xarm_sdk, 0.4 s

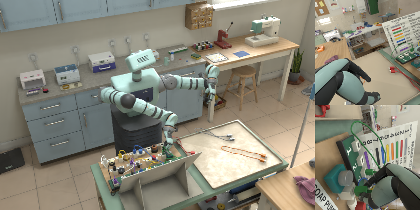R 567 -31 69, 8 -58 -81, 98 -9 16, 1, tips 11 30 103, 13 50 105, 6 38 53. L 429 333 243, 0 -51 -86, -100 0 0, 16, tips 13 -19 105, 12 -59 105, 5 -36 62. Base. Camera 1845 -609 1320, -77 33 -55, 41 91 -2
right.set_servo_cartesian([567.5, -30.6, 69.4, 168.8, 34.2, 78.6])
right.set_gripper_position(10)
right.move_thumb(11.1, 30.0, 103.1)
right.move_index(13.2, 49.5, 105.3)
right.move_middle(5.9, 37.5, 53.0)
left.set_servo_cartesian([429.3, 333.4, 243.0, -179.8, -30.4, -89.9])
left.set_gripper_position(167)
left.move_thumb(12.7, -19.4, 104.7)
left.move_index(12.5, -59.4, 105.4)
left.move_middle(5.1, -36.2, 62.0)
base.move(0.0, 0.0, 0.0)

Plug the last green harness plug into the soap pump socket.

right.set_servo_cartesian([568.6, -33.5, 60.8, 169.1, 33.8, 78.8])
right.set_gripper_position(0)
right.move_thumb(17.4, 58.6, 88.0)
right.move_index(20.2, 17.3, 86.2)
right.move_middle(5.8, 37.5, 53.6)
left.set_servo_cartesian([429.6, 333.6, 242.8, -179.9, -30.5, -89.9])
left.set_gripper_position(169)
left.move_thumb(12.8, -19.3, 104.7)
left.move_index(12.4, -59.1, 105.6)
left.move_middle(4.9, -36.5, 62.1)
base.move(0.0, -0.1, 0.0)
